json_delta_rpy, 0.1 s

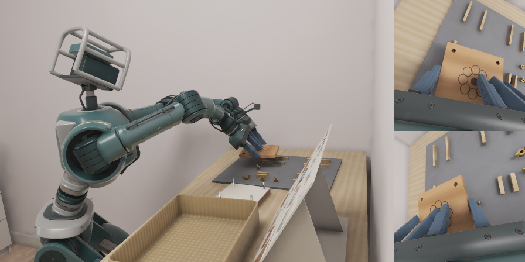R 613 66 78, 67 -6 -74, -45 -82 -35, 38. L 655 148 78, 50 -37 -79, -46 -88 12, 73. Base. Camera 225 -1266 493, 12 97 -22, 99 -14 -9

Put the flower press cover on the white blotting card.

{"right": {"position": {"x": -18.5, "y": -1.8, "z": 0.9}, "rotation": {"roll": 0.2, "pitch": 0.1, "yaw": 2.7}, "grip": 0.32}, "left": {"position": {"x": -21.3, "y": -0.3, "z": 0.3}, "rotation": {"roll": 0.1, "pitch": 0.0, "yaw": 2.6}, "grip": 0.64}}
